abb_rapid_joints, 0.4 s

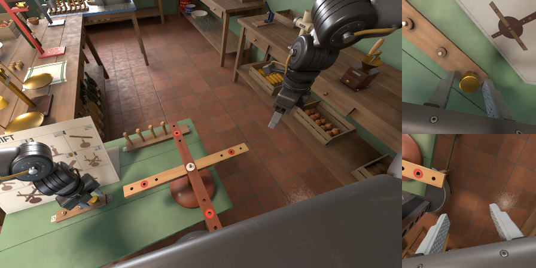R joints 131 54 -125 132 -74 17 125, 399 -357 312, 0 0 -100, 61 -79 0, 65. L joints 85 45 -124 112 -56 -16 8, 413 326 42, 0 0 -100, 58 -81 0, 46. Torso joints 815. Base. Camera 121 -21 703, 58 -17 -80, -28 -96 0
T_ROB_R: MoveAbsJ [130.9,53.8,-125.4,131.5,-73.8,16.5,125.3], vmax, fine, tool0;
T_ROB_R: g_MoveTo 65.5;
T_ROB_L: MoveAbsJ [85.0,45.1,-124.0,112.0,-55.8,-16.3,8.4], vmax, fine, tool0;
T_ROB_L: g_MoveTo 46.0;
Set_torso [815.4];
Set_base [0.0,0.0,0.0];

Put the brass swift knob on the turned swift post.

T_ROB_L: MoveAbsJ [84.9,45.1,-124.0,111.9,-55.8,-16.2,8.4], vmax, fine, tool0;
T_ROB_L: g_MoveTo 18.0;
